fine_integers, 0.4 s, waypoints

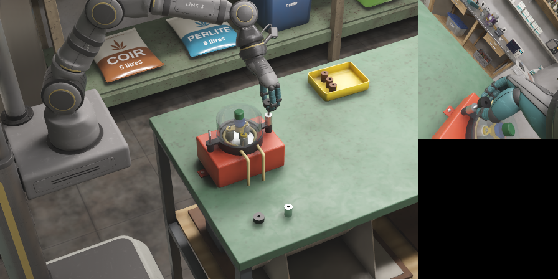R 481 -289 156, 0 0 -100, 0 -100 0, 18, tips 13 22 104, 21 53 105, 5 53 105. Base. Camera -146 -1448 1173, 28 70 -65, 91 -41 -5
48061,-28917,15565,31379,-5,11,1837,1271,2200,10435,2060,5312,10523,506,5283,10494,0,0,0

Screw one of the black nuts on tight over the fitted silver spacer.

48101,-28935,15021,31456,-15,12,406,1366,3067,10242,1992,4946,10424,556,4910,10334,-3,-5,-1
